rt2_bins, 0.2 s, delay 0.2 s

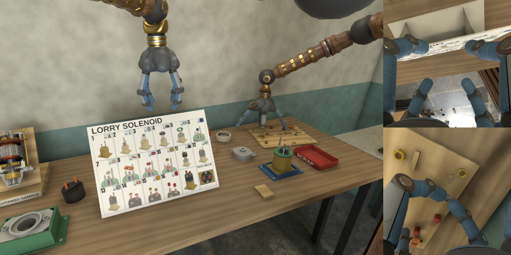R 739 -159 28, 0 0 -100, 87 -49 0, 10, tips 0 -14 163, 130 0 170, 0 15 163, -130 0 169. L 519 425 328, -1 0 -100, 54 -84 0, 86, tips 0 52 179, 53 0 179, 0 -53 179, -53 0 179. Base. Camera -191 553 569, 86 -28 -43, -32 -95 -3

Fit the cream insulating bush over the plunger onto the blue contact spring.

0 128 128 129 128 128 128 255 128 128 128 127 128 129 128 128 128 132 128 130 128 128 128 128 128 128 143 128 128 128 128 128 128 128 128 128 128 128 128 128 128 128
